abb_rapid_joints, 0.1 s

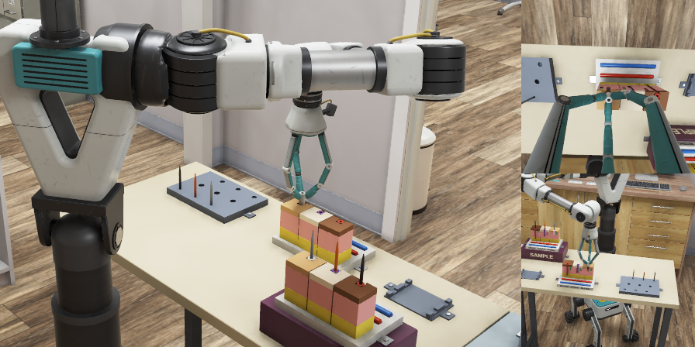R joints 94 75 -109 111 -95 76 10, 410 -336 125, 0 0 -100, -89 -46 0, 9, tips 0 -10 199, 10 6 199, -10 6 200. Torso joints 467. Base. Camera -1150 -524 902, 89 16 -42, 19 -98 3
MoveAbsJ [94.5,74.6,-108.6,111.2,-94.6,76.1,9.6], vmax, fine, tool0;
g_MoveTo 9.5;
Set_thumb [0.0,-9.7,199.2];
Set_index [10.5,5.9,199.2];
Set_middle [-10.0,5.9,199.9];
Set_torso [467.4];
Set_base [0.0,0.0,0.0];

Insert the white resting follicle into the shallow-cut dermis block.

MoveAbsJ [93.0,73.4,-109.0,107.6,-91.5,75.6,6.5], vmax, fine, tool0;
g_MoveTo 0.0;
Set_thumb [0.0,-6.9,198.3];
Set_index [7.1,4.1,197.9];
Set_middle [-5.4,3.1,197.6];
Set_base [0.0,0.1,0.0];
